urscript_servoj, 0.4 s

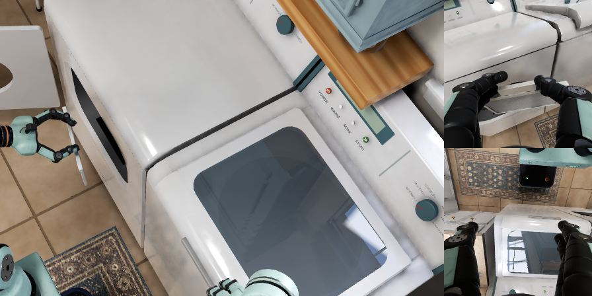R joints -34 16 -18 53 -87 160 -151, 470 -245 1297, 0 0 -100, 0 100 0, 152, tips 0 -92 177, 15 90 178, -15 90 178. L joints 52 1 -16 139 66 65 -91, 408 491 931, 87 -19 -45, -28 -95 -13, 61, tips 0 44 176, 15 -29 176, -15 -52 178. Torso joints 392. Camera 208 -288 2525, 32 29 -90, 84 -53 13
servoj([-0.5968, 0.2743, -0.3116, 0.9299, -1.5128, 2.7931, -2.6275]) # right
rq_move(0) # right
set_thumb([0.000, -0.092, 0.177]) # right
set_index([0.015, 0.090, 0.178]) # right
set_middle([-0.015, 0.090, 0.178]) # right
servoj([0.9125, 0.0124, -0.2771, 2.4192, 1.1521, 1.1364, -1.5821]) # left
rq_move(152) # left
set_thumb([0.000, 0.044, 0.176]) # left
set_index([0.015, -0.029, 0.176]) # left
set_middle([-0.015, -0.052, 0.178]) # left
set_torso([0.392])

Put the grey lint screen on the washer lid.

servoj([-0.5977, 0.2763, -0.3153, 0.9242, -1.5192, 2.8022, -2.6385]) # right
servoj([0.9325, -0.2382, -0.2029, 2.3933, 0.8840, 1.2270, -1.2809]) # left
rq_move(177) # left
set_thumb([0.000, 0.027, 0.173]) # left
set_index([0.015, -0.028, 0.176]) # left
set_middle([-0.015, -0.026, 0.175]) # left
set_torso([0.391])
